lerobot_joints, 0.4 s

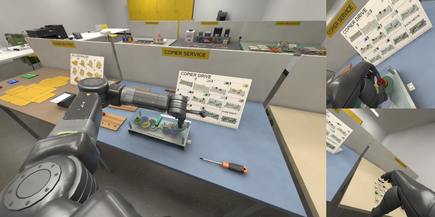R joints -31 64 47 131 58 -53 23, 404 -413 222, 42 2 -91, 91 4 42, 96, tips 15 -12 123, 21 106 124, 4 106 125, -13 107 122, -28 104 102. L joints 90 55 -98 116 48 -80 88, 480 250 108, -3 2 -100, -93 -36 2, 8, tips 19 -31 105, 18 -63 108, 6 -45 63, -10 -43 56, -22 -42 51. Torso joints 285. Base. Head 37 38. Camera 78 50 586, 60 48 -64, 60 -80 -3
{"right_j1.pos": -31.2, "right_j2.pos": 64.3, "right_j3.pos": 46.8, "right_j4.pos": 131.1, "right_j5.pos": 58.2, "right_j6.pos": -52.8, "right_j7.pos": 23.0, "right_grip.pos": 100, "right_thumb_x.pos": 15.0, "right_thumb_y.pos": -12.1, "right_thumb_z.pos": 123.1, "right_index_x.pos": 21.1, "right_index_y.pos": 105.7, "right_index_z.pos": 124.2, "right_middle_x.pos": 4.0, "right_middle_y.pos": 106.3, "right_middle_z.pos": 125.3, "right_ring_x.pos": -12.5, "right_ring_y.pos": 106.7, "right_ring_z.pos": 121.6, "right_little_x.pos": -28.2, "right_little_y.pos": 104.4, "right_little_z.pos": 102.2, "left_j1.pos": 90.1, "left_j2.pos": 54.6, "left_j3.pos": -98.4, "left_j4.pos": 116.0, "left_j5.pos": 47.8, "left_j6.pos": -80.1, "left_j7.pos": 88.2, "left_grip.pos": 9, "left_thumb_x.pos": 18.7, "left_thumb_y.pos": -30.7, "left_thumb_z.pos": 104.6, "left_index_x.pos": 17.6, "left_index_y.pos": -63.1, "left_index_z.pos": 108.3, "left_middle_x.pos": 6.2, "left_middle_y.pos": -45.3, "left_middle_z.pos": 63.0, "left_ring_x.pos": -9.8, "left_ring_y.pos": -42.6, "left_ring_z.pos": 55.7, "left_little_x.pos": -22.2, "left_little_y.pos": -42.3, "left_little_z.pos": 50.9, "t1.pos": 285.2, "forward.pos": 0.0, "left.pos": 0.0, "turn_left.pos": 0.0, "pan.pos": 37.0, "tilt.pos": 37.9}

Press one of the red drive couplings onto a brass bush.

{"right_j1.pos": -31.3, "right_j2.pos": 64.1, "right_j3.pos": 47.1, "right_j4.pos": 131.4, "right_j5.pos": 58.3, "right_j6.pos": -53.1, "right_j7.pos": 22.9, "right_grip.pos": 100, "right_thumb_x.pos": 14.9, "right_thumb_y.pos": -12.0, "right_thumb_z.pos": 123.1, "right_index_x.pos": 21.1, "right_index_y.pos": 105.6, "right_index_z.pos": 124.3, "right_middle_x.pos": 3.9, "right_middle_y.pos": 106.3, "right_middle_z.pos": 125.3, "right_ring_x.pos": -12.6, "right_ring_y.pos": 106.7, "right_ring_z.pos": 121.6, "right_little_x.pos": -28.2, "right_little_y.pos": 104.3, "right_little_z.pos": 102.2, "left_j1.pos": 89.6, "left_j2.pos": 54.9, "left_j3.pos": -98.7, "left_j4.pos": 116.1, "left_j5.pos": 47.7, "left_j6.pos": -80.1, "left_j7.pos": 88.3, "left_grip.pos": 0, "left_thumb_x.pos": 19.7, "left_thumb_y.pos": -49.2, "left_thumb_z.pos": 96.7, "left_index_x.pos": 22.1, "left_index_y.pos": -41.6, "left_index_z.pos": 95.8, "left_middle_x.pos": 6.3, "left_middle_y.pos": -45.4, "left_middle_z.pos": 63.0, "left_ring_x.pos": -9.9, "left_ring_y.pos": -42.1, "left_ring_z.pos": 56.2, "left_little_x.pos": -21.9, "left_little_y.pos": -42.3, "left_little_z.pos": 50.9, "t1.pos": 284.9, "forward.pos": 0.1, "left.pos": 0.0, "turn_left.pos": 0.0, "pan.pos": 36.9, "tilt.pos": 38.0}
